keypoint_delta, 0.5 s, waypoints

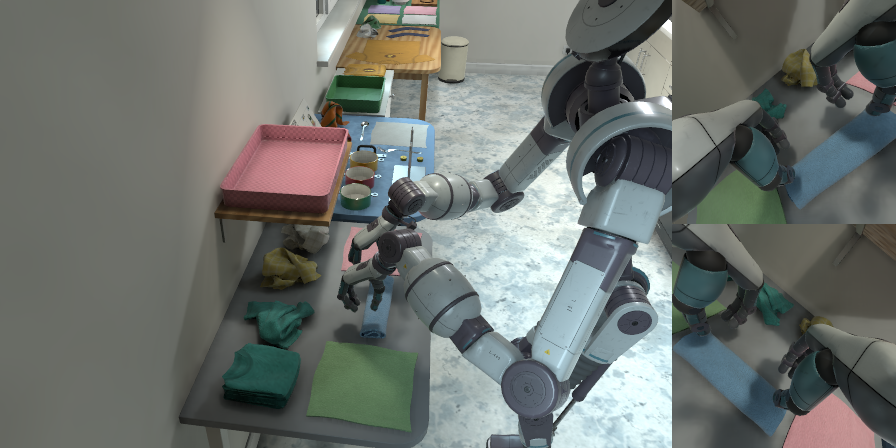R 97 1061 1349, 10 99 -1, -99 10 -3, 31, tips 21 33 153, 30 84 155, 6 84 154. L 67 1063 1193, 10 99 -2, 95 -10 -31, 31, tips 21 -32 153, 30 -84 154, 6 -84 155. Base. Camera 1892, -1 56 83, 100 1 0

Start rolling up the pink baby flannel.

R524492496481506505471496505t500500500i500501500m500500500 L525492497474507503474496503t500500500i500500500m500500500
